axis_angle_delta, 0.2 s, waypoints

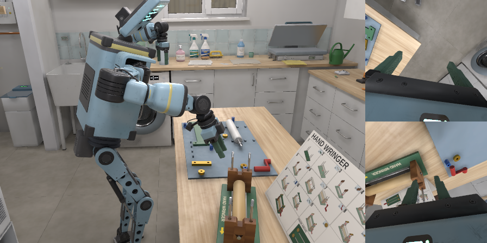R 232 -631 159, 38 -24 -89, 67 74 8, 39. L 388 304 335, 0 1 -100, 0 100 1, 110. Base. Camera -334 -1443 689, 41 83 -38, 89 -45 -1

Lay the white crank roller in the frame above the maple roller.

right position: 2.5 5.0 -0.2; rotation: 0.82 0.37 -0.43 15.1
left position: 0.0 0.0 0.0
base: 0.0 0.0 0.0
